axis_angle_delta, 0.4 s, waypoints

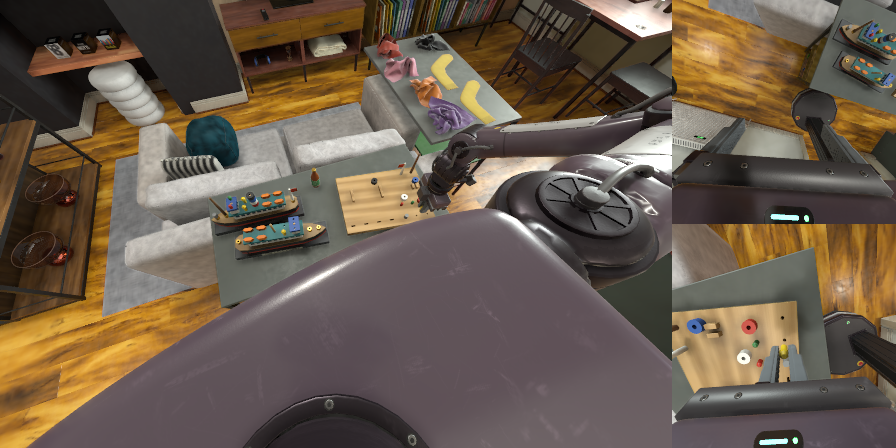R 274 -484 78, 1 0 -100, -93 36 0, 12. L 347 382 500, 0 0 -100, 0 -100 0, 110. Base. Head -31 65. Camera 105 -33 744, 37 -22 -90, -52 -85 0

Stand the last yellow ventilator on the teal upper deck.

right position: 5.8 13.9 4.1; rotation: 0.45 0.77 0.46 0.1; gripper: 0.0
left position: 0.1 0.1 0.0; rotation: -0.76 -0.65 -0.01 0.1
base: 0.0 0.0 0.0
